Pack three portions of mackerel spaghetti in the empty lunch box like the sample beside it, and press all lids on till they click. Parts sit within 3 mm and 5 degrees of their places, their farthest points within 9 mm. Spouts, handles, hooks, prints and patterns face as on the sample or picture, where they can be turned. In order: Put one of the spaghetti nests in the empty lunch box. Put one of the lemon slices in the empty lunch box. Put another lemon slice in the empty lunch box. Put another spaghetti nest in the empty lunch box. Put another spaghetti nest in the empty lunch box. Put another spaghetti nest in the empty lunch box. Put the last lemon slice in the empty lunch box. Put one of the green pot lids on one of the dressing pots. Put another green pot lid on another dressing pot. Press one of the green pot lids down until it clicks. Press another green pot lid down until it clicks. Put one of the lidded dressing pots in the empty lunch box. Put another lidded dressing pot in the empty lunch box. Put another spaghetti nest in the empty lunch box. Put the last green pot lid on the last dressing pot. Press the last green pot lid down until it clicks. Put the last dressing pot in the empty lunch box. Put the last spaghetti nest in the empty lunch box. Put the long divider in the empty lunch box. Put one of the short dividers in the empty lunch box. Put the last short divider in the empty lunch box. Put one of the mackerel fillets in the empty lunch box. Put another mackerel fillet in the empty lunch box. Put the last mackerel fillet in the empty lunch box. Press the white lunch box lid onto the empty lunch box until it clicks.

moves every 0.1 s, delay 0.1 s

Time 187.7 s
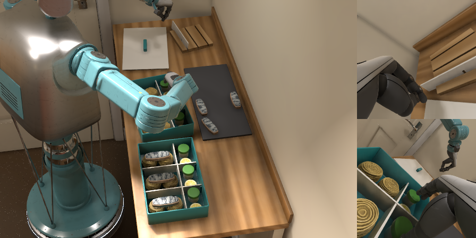C544 R495824618493597525472474592096t515489623i521605624m504605625e483759523 L487813729497599514427508432000t510450615i519467617m506447626e400752722

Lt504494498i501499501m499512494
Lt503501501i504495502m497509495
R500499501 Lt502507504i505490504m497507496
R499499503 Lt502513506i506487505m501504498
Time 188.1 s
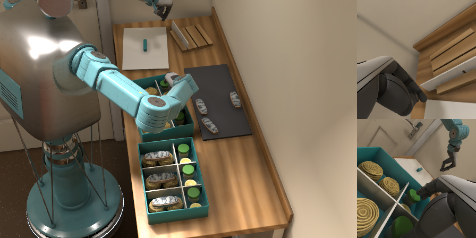C544 R495824618493597525472474592096t515489623i521605624m504605625e483759523 L487813729497599514427508432000t509451616i519464619m503447627e400752722

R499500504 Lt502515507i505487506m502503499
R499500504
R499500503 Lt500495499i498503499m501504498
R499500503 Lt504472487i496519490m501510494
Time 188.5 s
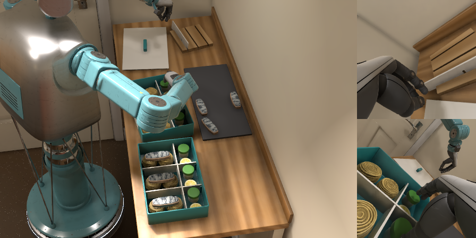C544 R495824620493597525472474592096t515489623i521605624m504605625e484760524 L487813729497599514427508432000t511465622i526449625m504450626e400752722

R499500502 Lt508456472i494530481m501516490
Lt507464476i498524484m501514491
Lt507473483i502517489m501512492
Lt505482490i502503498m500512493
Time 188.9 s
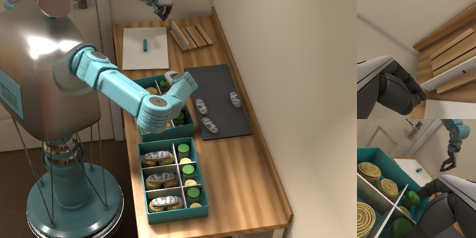C544 R494824621493597525472474592096t515489623i521605624m504605625e484760524 L487813729497599514427508432000t510453618i520466617m504449626e400752722

Lt504489495i502498502m499510495
R501499499 L502501500500501499500t503492496i503495503m500507496
R501497498 L504502501500503499500t502503501i504487506m502499499
R502491499 L507504502499506498500t501516505i505474508m501489501
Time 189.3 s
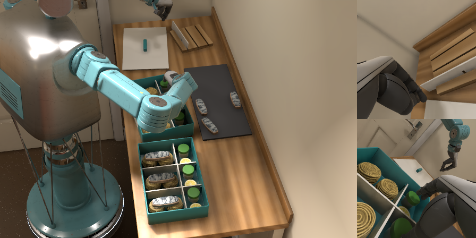C544 R494824620493597525472474592096t515489623i521605624m504605625e484760524 L487813729498599514427508432000t509453618i520464618m501448626e400752722

R502484501 L510506502498508497500t500521505i506472507m500486501
R506479506498499500500 L513507502498510497500i502479504m501488501
R512477511496499499500 L515508502498512496500t501509502i500490501
R520480517495499498500 L516509502498513496500t502502501i498497500
